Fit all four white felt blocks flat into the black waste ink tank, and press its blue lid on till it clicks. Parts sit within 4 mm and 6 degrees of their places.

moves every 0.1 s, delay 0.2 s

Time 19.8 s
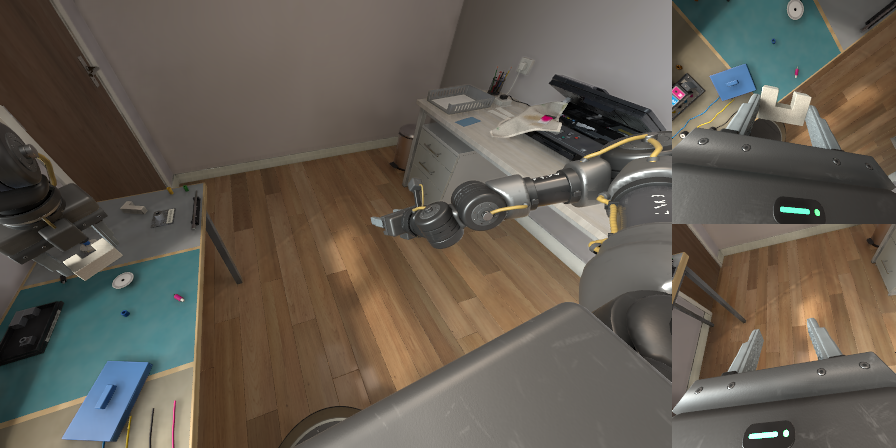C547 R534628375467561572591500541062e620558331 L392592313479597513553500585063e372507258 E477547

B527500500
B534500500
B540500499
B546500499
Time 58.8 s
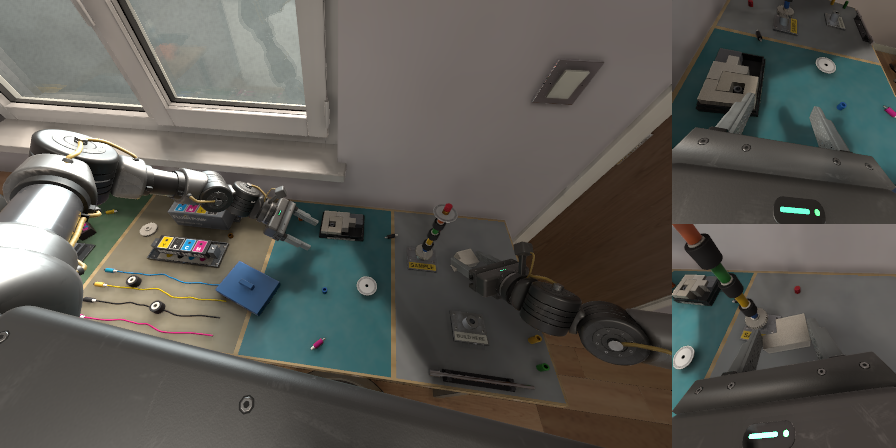C553 R582646329478557579596500527062e652574252 L481653351583553482479500402078e391571329 E512553

R446496496501500500500 L454497466500508502500e466490475
R445499505500501500500 L453497466500508502500
R446500515500503500500 L453496466500509502500
R449502522500505500500e446547534 L453496465500510501500e474489476
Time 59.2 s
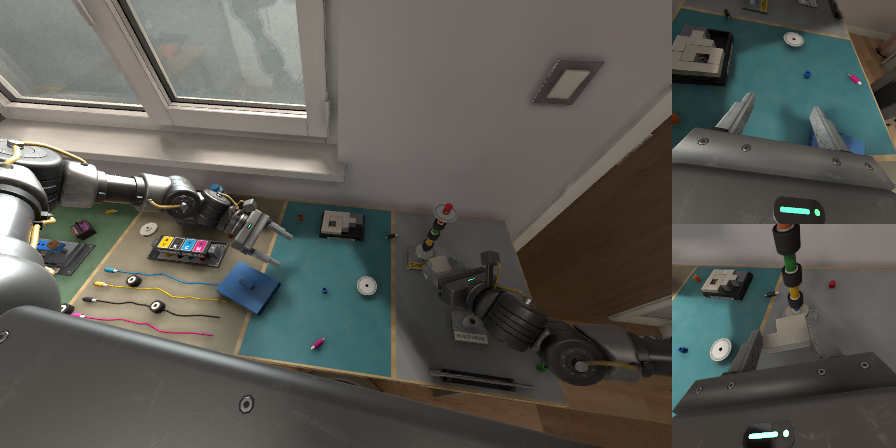C553 R561644324477557579596500528062e644587260 L462652337579555475470500405078e377567320 E512553

R452502528500506500500e442540534 L455498467500510501500e478492478
R455503533500507500500e440530535 L458501470500510501500
R458504537500509500500e441522533 L470505479500507501500
R461505540500510500500e443516529 L483509489
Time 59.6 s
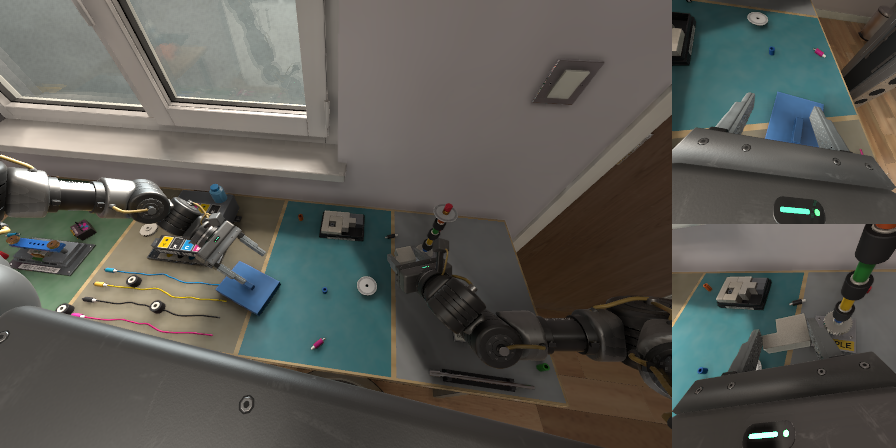C553 R543644331481557580597500523062e624605273 L446651325576557467460500408078e366563310 E512553

R463506542500511500500e444515522 L493508496
R465506543500512500500e443515517
R468508542500513500500e441512514
R470510541500514500500e439510512
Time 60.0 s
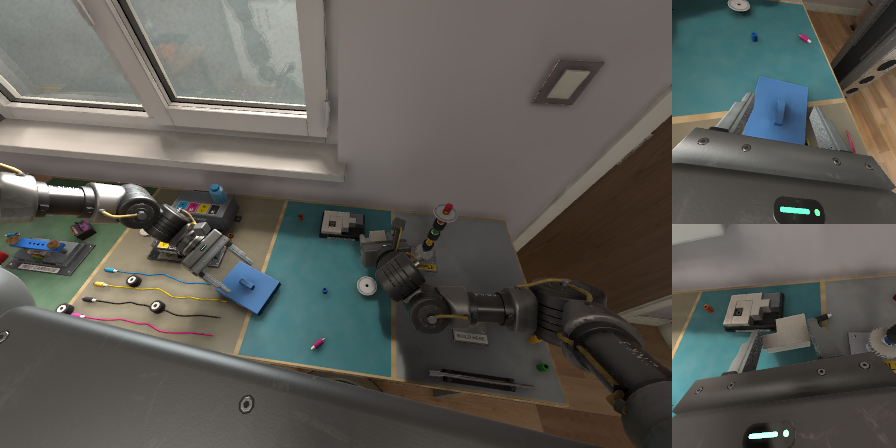C553 R525647349494557582600500507062e601613284 L438653319573557463455500411078e364562307 E512553

R476511535501511500500e450509504
R483513525500506500500
R493512513
R499511505
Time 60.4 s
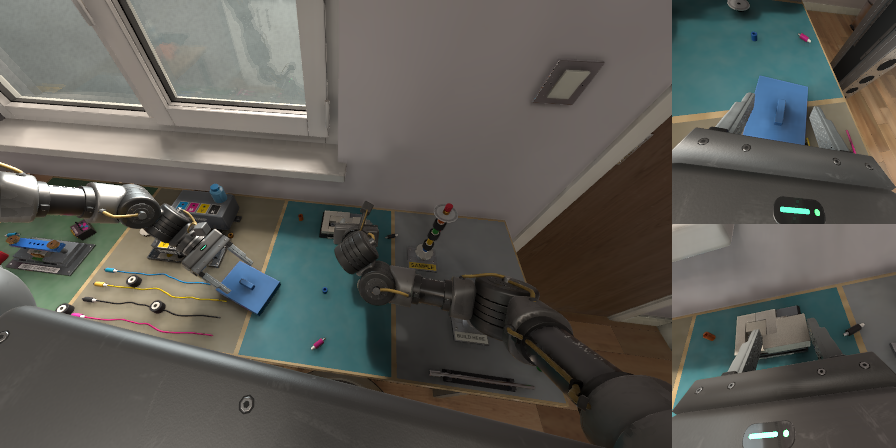C553 R515650362507558581600500492062e578618288 L438653319573557463455500411078e364562307 E512553

R502506501
hold
hold
hold
